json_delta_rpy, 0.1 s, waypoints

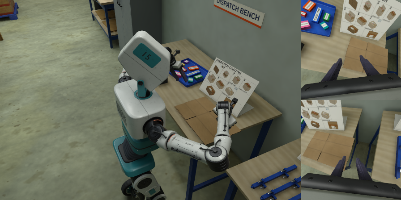R 487 -232 1083, 43 23 -87, 14 -97 -19, 41. L 479 266 1101, 43 -14 -89, 34 -89 31, 72. Base. Camera -281 -930 2074, 30 71 -64, 91 -41 -3

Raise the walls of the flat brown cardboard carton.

{"right": {"position": {"x": 25.4, "y": 5.2, "z": -51.1}, "rotation": {"roll": 3.0, "pitch": -0.4, "yaw": -2.0}, "grip": 0.25}, "left": {"position": {"x": 23.6, "y": 7.5, "z": -43.3}, "rotation": {"roll": -7.7, "pitch": 2.2, "yaw": 14.8}, "grip": 0.43}, "base": {"forward": 0.4, "left": 0.4, "turn_left": 0.0}}
